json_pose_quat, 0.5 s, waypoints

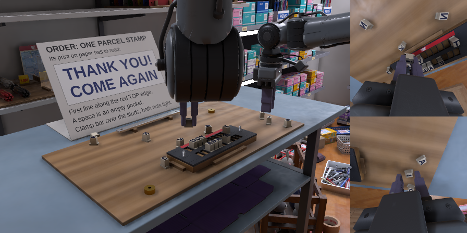R 230 -261 865, 0 0 -100, 31 -95 0, 28. L 285 23 886, -2 7 -100, -73 -69 -3, 15. Base. Camera -245 574 1177, 68 -65 -34, -70 -72 -3
{"right": {"position": [0.230, -0.261, 0.865], "rotation": [0.001, -0.987, -0.159, 0.000], "gripper": 0.028}, "left": {"position": [0.285, 0.023, 0.886], "rotation": [0.025, -0.918, 0.394, 0.024], "gripper": 0.015}, "base": [0.000, 0.000, 0.000]}

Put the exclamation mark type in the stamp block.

{"right": {"position": [0.230, -0.262, 0.865]}, "left": {"position": [0.253, 0.068, 0.879], "rotation": [0.021, -0.703, 0.709, 0.052], "gripper": 0.000}}
